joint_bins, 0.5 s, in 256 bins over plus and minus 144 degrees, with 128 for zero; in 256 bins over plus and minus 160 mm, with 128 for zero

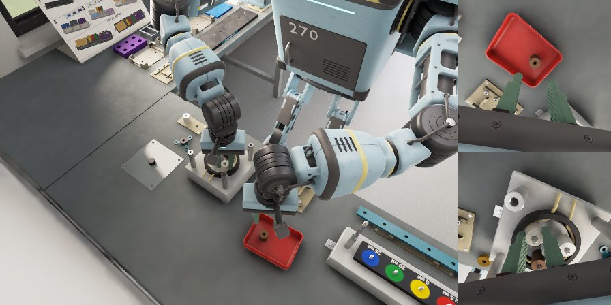R joints 113 14 -112 84 -85 69 35, 507 -46 84, 0 0 -100, 56 -83 0, 23. L joints 98 22 -80 69 78 -90 78, 595 147 121, 0 0 -100, 53 -85 0, 36. Torso joints 457. Base. Camera 872 272 781, -46 -38 -80, -60 80 -3

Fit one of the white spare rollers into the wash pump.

128 128 128 128 128 128 128 76 128 128 128 128 128 128 128 83 128 128 128 128
